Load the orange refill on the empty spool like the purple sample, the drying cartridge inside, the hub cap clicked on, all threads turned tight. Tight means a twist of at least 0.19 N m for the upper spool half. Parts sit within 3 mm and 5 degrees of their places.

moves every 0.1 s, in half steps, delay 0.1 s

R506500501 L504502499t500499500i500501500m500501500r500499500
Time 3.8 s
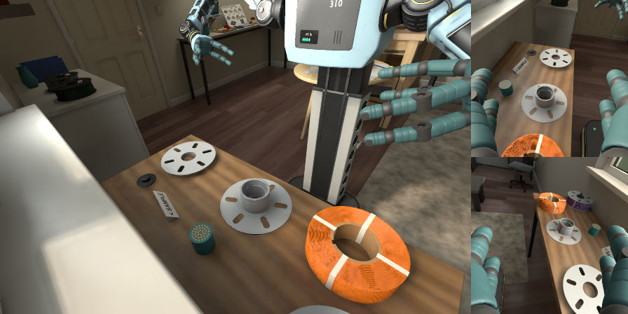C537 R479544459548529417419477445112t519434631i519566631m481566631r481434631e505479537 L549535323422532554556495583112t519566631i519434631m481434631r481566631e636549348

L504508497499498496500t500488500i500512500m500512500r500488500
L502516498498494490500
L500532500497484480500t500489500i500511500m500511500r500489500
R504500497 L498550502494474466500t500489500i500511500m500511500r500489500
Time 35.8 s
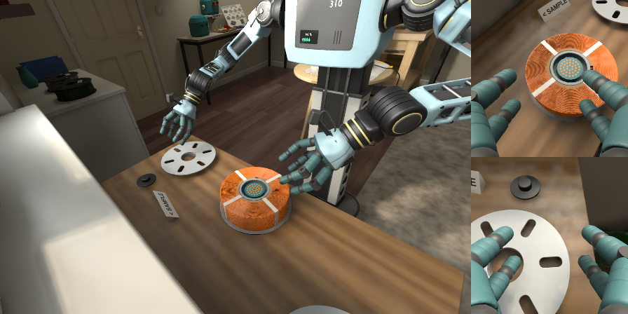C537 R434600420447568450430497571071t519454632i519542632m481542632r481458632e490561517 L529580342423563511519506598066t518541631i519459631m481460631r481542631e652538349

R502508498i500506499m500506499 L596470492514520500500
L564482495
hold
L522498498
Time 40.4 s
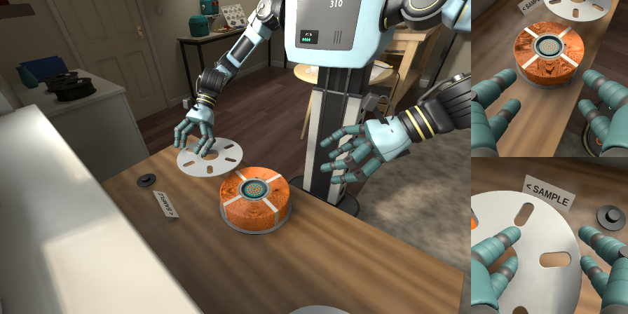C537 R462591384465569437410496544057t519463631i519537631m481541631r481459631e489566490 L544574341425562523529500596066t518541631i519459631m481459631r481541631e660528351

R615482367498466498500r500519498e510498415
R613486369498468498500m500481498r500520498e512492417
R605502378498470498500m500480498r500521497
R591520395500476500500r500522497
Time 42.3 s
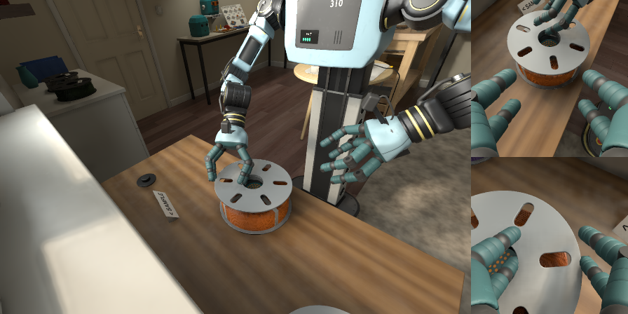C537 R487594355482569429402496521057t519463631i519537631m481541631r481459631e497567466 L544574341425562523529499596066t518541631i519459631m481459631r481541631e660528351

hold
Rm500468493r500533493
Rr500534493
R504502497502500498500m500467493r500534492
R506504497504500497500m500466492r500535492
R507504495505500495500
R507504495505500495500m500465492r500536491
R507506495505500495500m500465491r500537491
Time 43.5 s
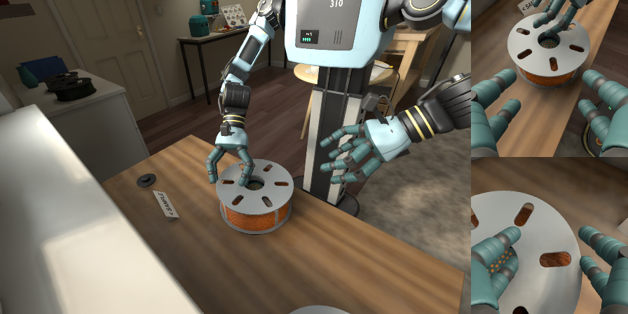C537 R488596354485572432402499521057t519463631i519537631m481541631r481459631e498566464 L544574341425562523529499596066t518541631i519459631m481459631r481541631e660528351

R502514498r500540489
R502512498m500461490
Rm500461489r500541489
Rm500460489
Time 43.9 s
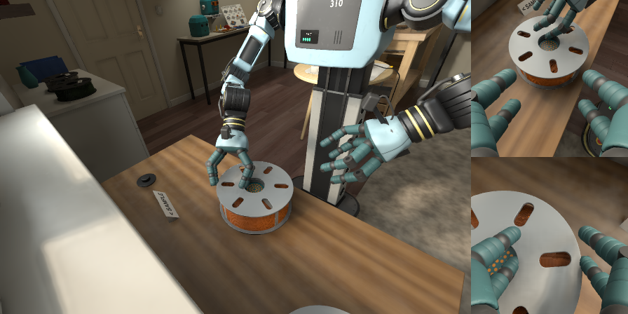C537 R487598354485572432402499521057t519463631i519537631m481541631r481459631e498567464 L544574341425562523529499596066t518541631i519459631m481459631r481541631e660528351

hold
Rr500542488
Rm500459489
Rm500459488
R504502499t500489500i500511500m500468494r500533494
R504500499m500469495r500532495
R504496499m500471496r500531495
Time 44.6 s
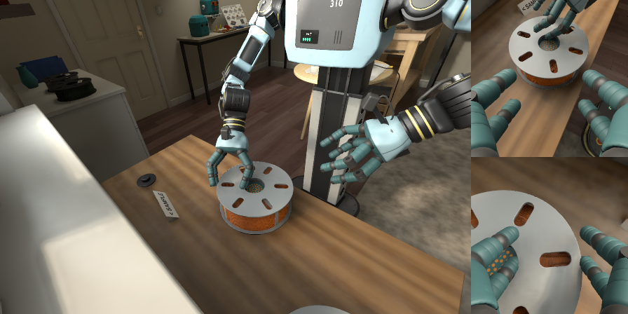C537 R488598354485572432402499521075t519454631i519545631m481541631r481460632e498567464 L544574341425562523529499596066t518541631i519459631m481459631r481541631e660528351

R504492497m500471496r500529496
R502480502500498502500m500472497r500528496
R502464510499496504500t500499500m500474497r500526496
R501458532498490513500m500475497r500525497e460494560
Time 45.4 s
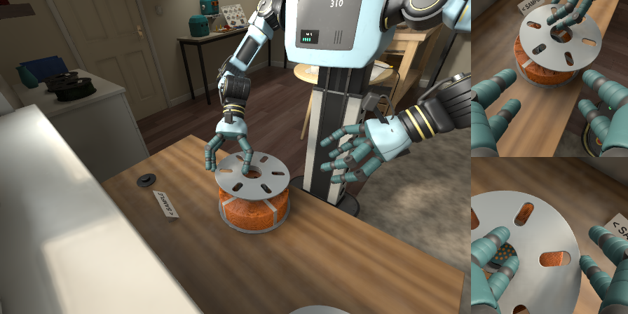C537 R487591366484567428401486510079t519452631i519548631m481541632r481459632e493567475 L544574342425562523529500596066t518541631i519459631m481459631r481541631e660528351

R521520529501490508500m500483498r500519497
R539522512m500484498r500518498
R559518500m500485498r500517498
R580512480500500500500m500486498r500515498
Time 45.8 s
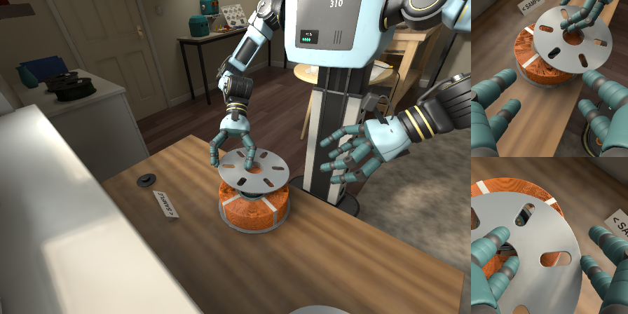C537 R492593368484567428402484507079t519452631i519548631m481542632r481460632e493568479 L544574341425562523529499596066t518541631i519459631m481459631r481541631e660528351

R599508448m500487499r500513499
R593508415m500487499r500511499e536508437
R571506382m500487499r500509499e534492415
R530504367m500488500r500507500e525472408
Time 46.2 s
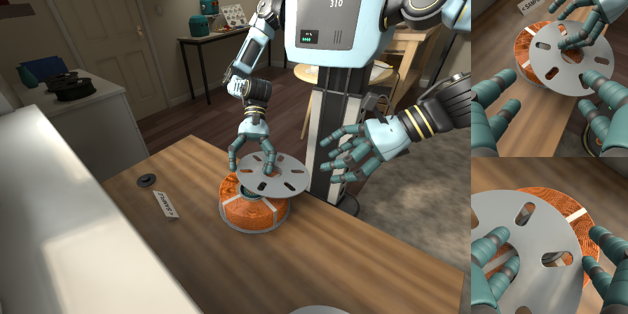C537 R505594358484567428401484507079t519452631i519548631m481543631r481460631e501570467 L544574341425562523529500596066t518541631i519459631m481459631r481541631e660528351

R481504365m500489500r500506500e513458412
R434504386m500491500r500505500e495450434 L506508501t500512500i500488500m500488500r500511500
R394504417m500492500r500504500e475450460 L504518501r500512500
R372502461m500494500r500504500 L503538504500498502500m500489500
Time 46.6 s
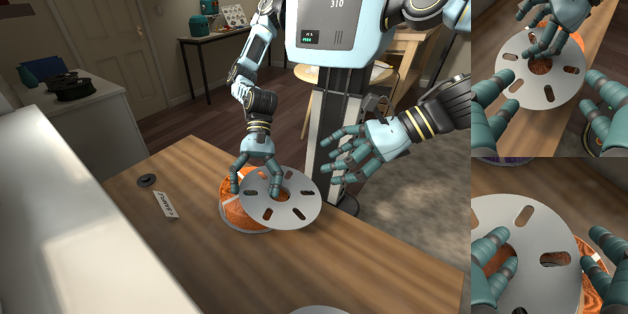C537 R499594340485568428401484506079t519452631i519548631m481541632r481457631e504563451 L544575341425562523529499596082t518550631i519452631m481452631r481548631e660528351

R362502510m500496500r500503501 L497562509501496506500
R376502556m500497500r500502501 L494586513503494508500
R405502598m500498500 L489606516504492510500
R452502622m500500499r500501500 L489620516504490510500
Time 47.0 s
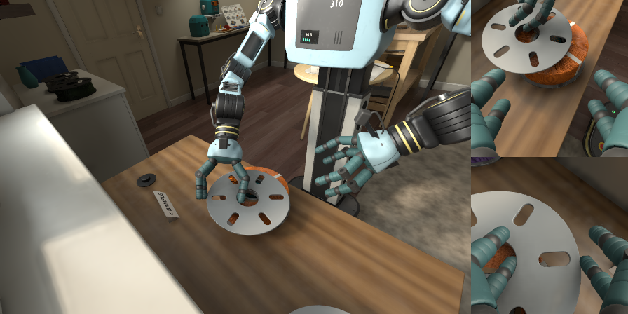C537 R479595345484567428401485507079t519452631i519548631m481541632r481456632e497561457 L541585343422559521526500596089t518553631i519447631m481447631r481553631e658534352

R500502632m500501500r500501500e448534657 L487628518502490510500
R551502621m500502500r500500499e467532648 L487626517501490508500
R594504599m500503500r500499500 L489616516501490508500
R626506558r500498500 L494596511
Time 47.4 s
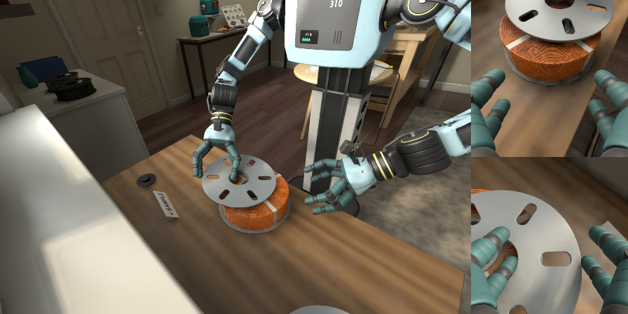C537 R485594365484567427402484507079t519452631i519548631m481544631r481456631e492567476 L537605346418554517520499598090t518553631i519447631m481447631r481553631e654547355

R640506512m500503500r500497500 L499570506
R635506460m500503500r500497500 L502544500
R614504417r500496500e540510438
R573504384 L507516495
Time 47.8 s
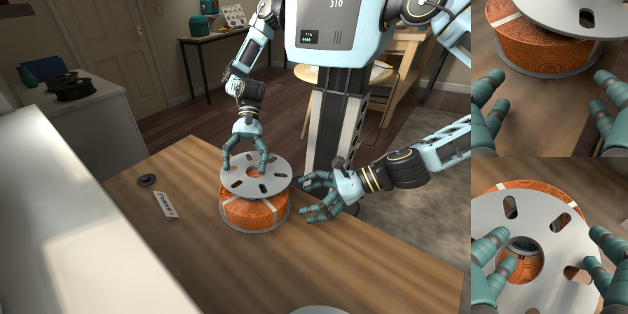C537 R504595360484567428402484507079t519452631i519548631m481547631r481453631e500572472 L536611347417553516519500598090t518553631i519447631m481447631r481553631e652553357

R528504365m500501500
R477502368 L501508496500500500500
R432502386 L489508498
R395502421 L478506500
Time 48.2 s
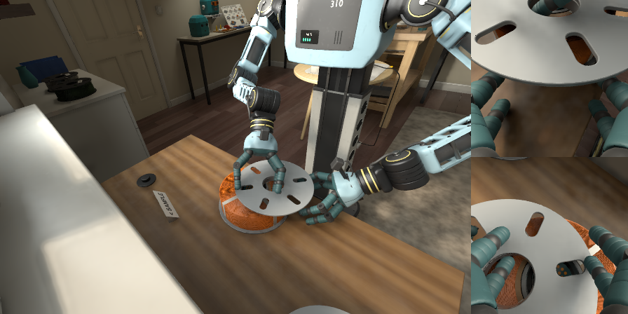C537 R503595342484568428402484507079t519452631i519548631m481548631r481452631e506566454 L536612347417553516519500598090t518553631i519447631m481447631r481553631e652554357

R370502464r500500499e449458499 L470508503
R366500513 L470506501
R376500560r500501500 L470506503
R409500599 L476506500
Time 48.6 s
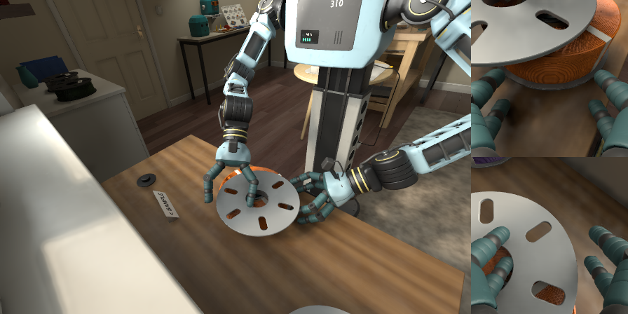C537 R483596341484568428401484507079t519452631i519548631m481548631r481451631e500560453 L530612348417553516519500598090t518553631i519447631m481447631r481553631e648556356

R453504626 L482506499
R500506628 L489506498
R536506614e467532640 L497506496
R562506589e483524615
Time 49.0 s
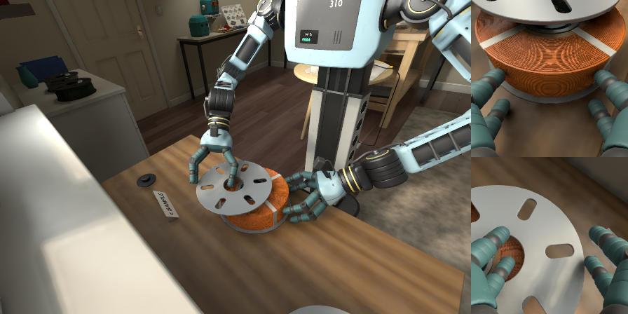C537 R479596362484567427402484507079t519452631i519548631m481548631r481452631e493566472 L527611349417553516519500598090t518553631i519447631m481447631r481553631e645557356

R571506561e493518587
R574508538
R569508521
R562508508
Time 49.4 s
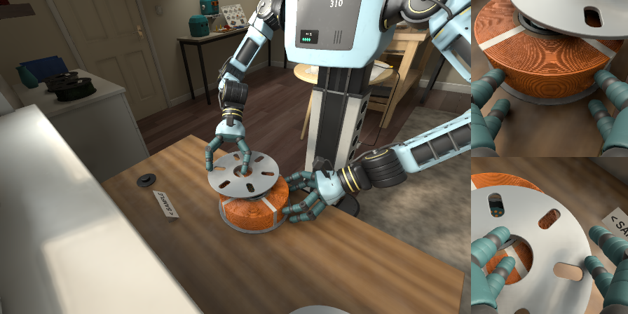C537 R489596368484567428402484507079t519452631i519548631m481548631r481454631e494570479 L527611349417553516519500598090t518553631i519447631m481447631r481553631e645557356

R555508501
R548506494
R543506491r500497500 L505508493
R538506487r500495499
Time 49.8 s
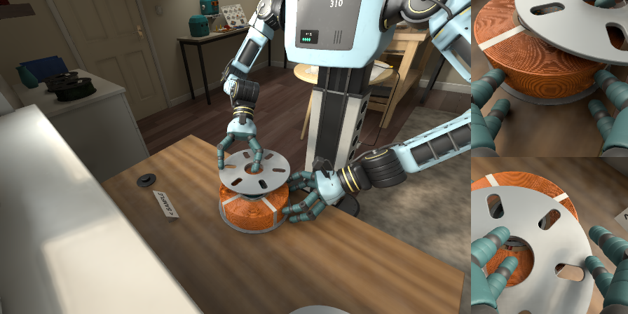C537 R495596368484567428402484507079t519452631i519548631m481549631r481457632e497572479 L526611349417553516519500598090t518553631i519447631m481447631r481553631e645557356

R534506486r500493499
R524506488r500493499
Rm500499499r500492499
hold
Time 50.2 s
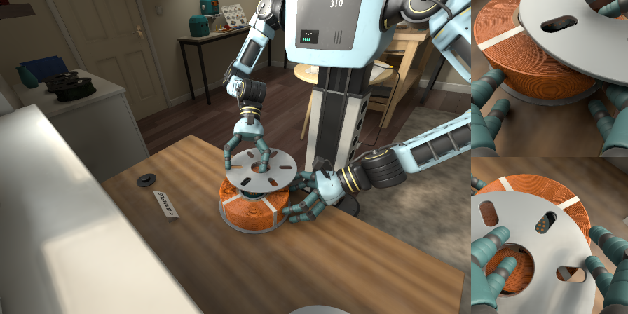C537 R499596367484567428401484507079t519452631i519548631m481549631r481453631e499573477 L526611349417553516519500598090t518553631i519447631m481447631r481553631e645557356

hold
Rr500495500
Lt501500501
Rm500499501
hold
Rt500497500i500503500m500502501r500494500
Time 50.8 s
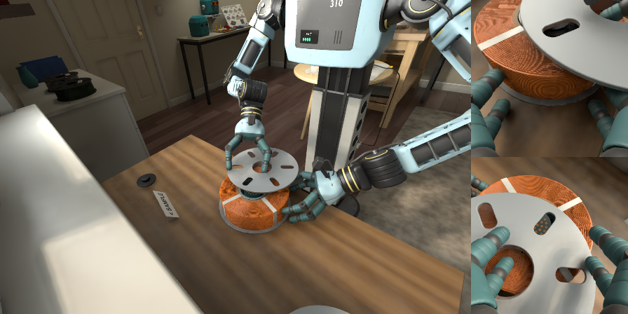C537 R500596367484567428401484507079t519452631i519548631m481548631r481450631e499573477 L527611349417553516519500598091t519554632i519447631m481447631r481553631e645557356

R503504495 Lt500499500
R502500498500502500500m500502500 Lt500501500i500503501m500501500r500499500
R496492503501506496500 Lt500497500i500508501m500507501r500493501
R487484508500512490500 Lt500495500i500511501m500510501r500490501
R478482516499518484500r500501500
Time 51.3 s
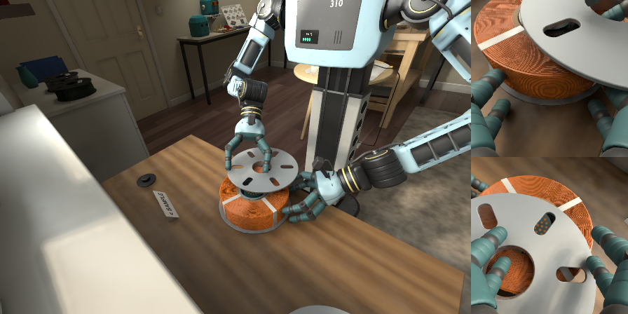C537 R499595367484568428401486508085t519449631i519550631m481550631r481446631e499573477 L526611349417553516519500598089t519554631i519449631m481450632r481550632e645557356

R473486523499522482500r500503500 Lt500494500
R475492522499520484500r500504500 Lt500495501i500506501m500502500r500499500
R483498517500514488500 Lt500497500i500505500m500499499r500501499
R489500508e480494540 L505508495t500498500i500504500m500497499r500503499
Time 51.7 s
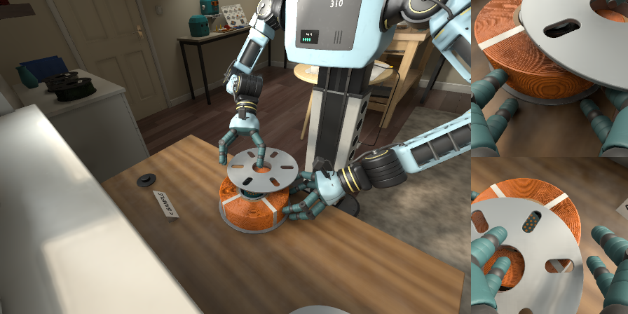C537 R495593371483569430402495519085t519449631i519550631m481550631r481448631e499573479 L527611349417553516519500598086t519552631i519450631m481456632r481544632e645557356

R496502503 Li500503500
Lt500499501m500497500r500503500
Li500503500m500497500r500503500
Li500502500
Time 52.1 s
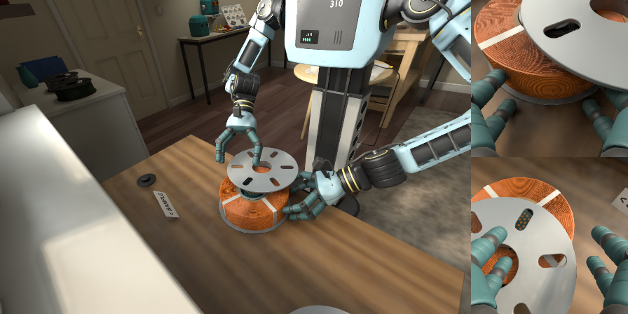C537 R494592371483569430402496520085t519449631i519550631m481550631r481449631e498573480 L527611349417553516519500598087t519552631i519449631m481452631r481548631e645557356

Lt500499500
hold
R502514498498502500500 Lm500499500r500501500
R502522498
R502526500
R502522502t500505500i500494500m500494500r500507500
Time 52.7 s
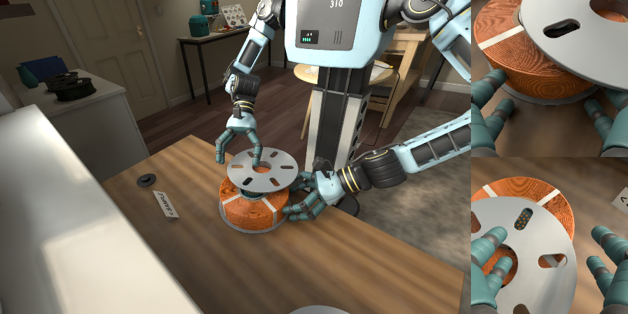C537 R494595371482569429402497521085t519449631i519550631m481550631r481449631e499573480 L527611349417553516519500598087t519552631i519449631m481452631r481549631e645557356

R502516500t500511500i500488500m500488500r500513500
Rt500511500m500488500r500513500
Rt500509500i500495500m500495500r500501500
Ri500495500m500501500
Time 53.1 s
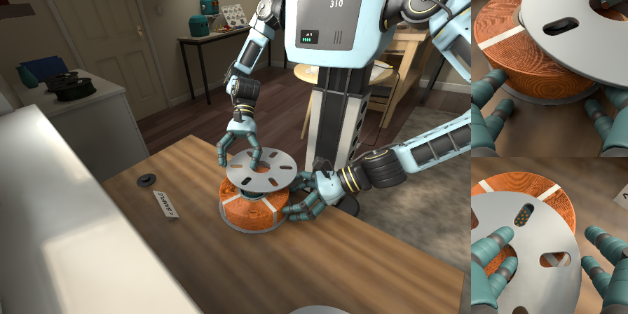C537 R494596371482568429402496521064t519460631i519540631m481542631r481458631e499574481 L527611349417553516519500598087t519552631i519449631m481451631r481549631e645557356

R504504497t500501500m500496500r500505500
Rt500505499i500488499m500486499r500516499
Rt500512498i500479497m500476497r500526497
Rt500515497i500477495m500472495r500529495
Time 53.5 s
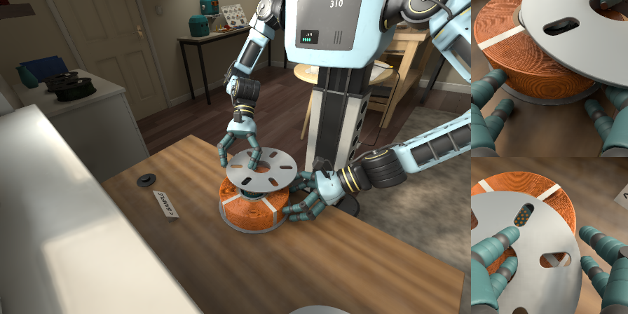C537 R494596371482568429402496521053t519464631i519534631m481541631r481459631e499574481 L527611349417553516519500598087t519552631i519449631m481451631r481549631e645557356

Rt500496500i500507500m500495500r500504500
R502498500i500515502m500495500r500505500
R502492498m500494500
R498480488m500492500r500507500
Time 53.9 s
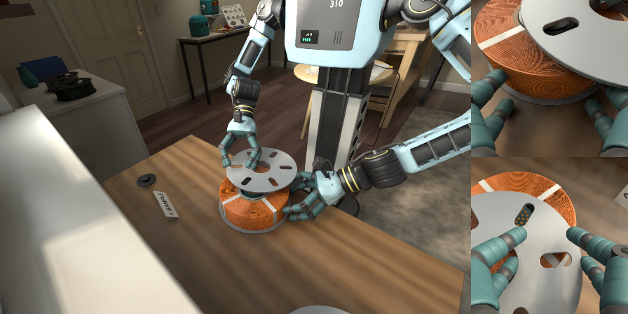C537 R494596371482568429402496521054t519464631i519534631m481542631r481458631e499574481 L527611349417553516519500598087t519552631i519449631m481451631r481549631e645557356

R492472475m500491500r500508500
R482478454r500509500
R475490437m500490500r500510500
R471502428m500489500r500511500
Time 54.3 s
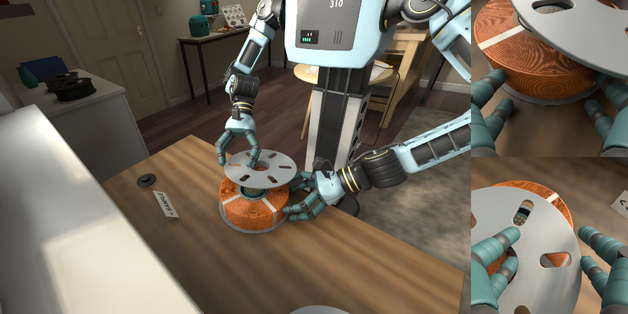C537 R491592366482569429402496521058t519463631i519537631m481541631r481458631e498572475 L527611349417553516519500598087t519552631i519449631m481451631r481549631e645557356

R471506428r500512500e486478468
R478506441m500488499r500513500
R485506460m500487499r500514499
R492504477m500486499r500515499
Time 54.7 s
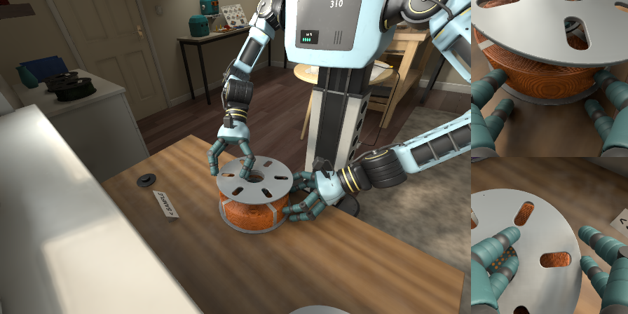C537 R487593356482569430402496521058t519463631i519537631m481541631r481459632e499569466 L527611349417553516519500598087t519553631i519449631m481451631r481549631e645557356

Rm500485499
Rm500485498r500516498
Rm500484498r500517498
Rm500483498r500518498
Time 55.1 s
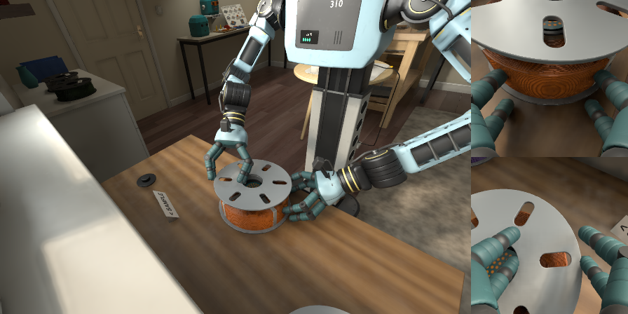C537 R487593355482568429402496521058t519463631i519537631m481541631r481459631e499568465 L527611349417553516519500598087t519553631i519449631m481451631r481549631e645557356

Rm500482498r500518498
Rr500519498
Rm500481497r500520497
R504504499502500498500m500480497
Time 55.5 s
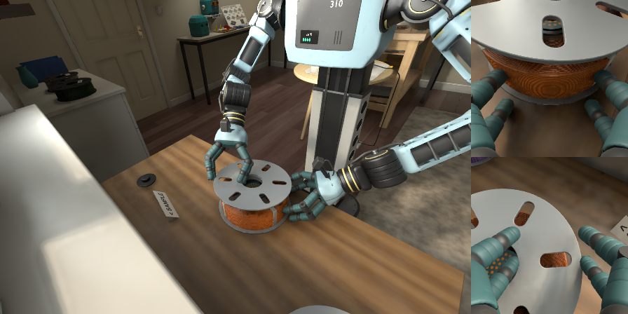C537 R487593355482568429402496521058t519463631i519537631m481541631r481459631e499568465 L527611349417553516519500598087t519553631i519449631m481451631r481549631e645557356

R504504499504500497500m500479497r500521497
R504506497507500495500r500522496
R506508497509500494500m500478497
R506508497509500494500m500477497r500523496
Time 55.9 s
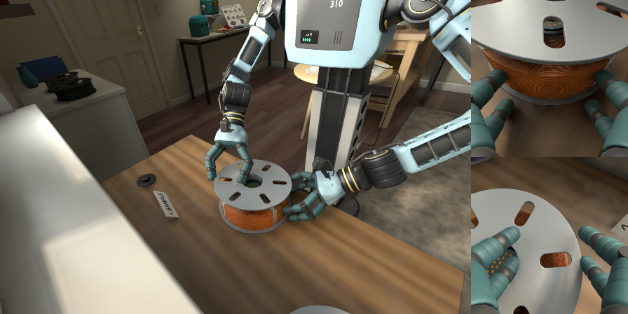C537 R487593355483570431402497521058t519463631i519537631m481541631r481459631e499568464 L527611349417553516519500598087t519553631i519449631m481451631r481549631e645557356

R506508497509500494500r500524496
R504510497m500476497
R504512497m500475497r500525496
R502516500m500474496r500526495
